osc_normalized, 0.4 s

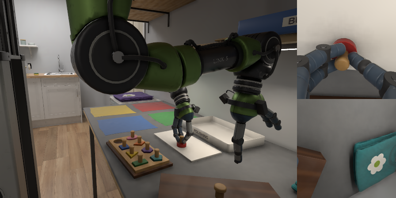R 482 -221 947, 48 0 -88, 88 0 48, 126, tips 0 -75 146, 12 74 147, -12 74 147. L 455 62 841, 0 0 -100, 4 -100 0, 4, tips 0 9 145, 12 -10 146, -12 -13 146. Base. Camera 26 -508 1147, 43 88 -20, 90 -43 1

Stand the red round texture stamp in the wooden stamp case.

[0.000, 0.000, 0.000, 0.000, 0.000, 0.000, -1.00, 0.000, 0.000, 0.000, 0.000, 0.000, 0.000, 0.000, 0.000, 0.000, -0.028, 0.019, 0.263, 0.000, 0.000, 0.000, 1.00, 0.000, 0.000, 0.000, 0.000, 0.000, 0.000, 0.000, 0.000, 0.000, 0.000, 0.000, 0.000]
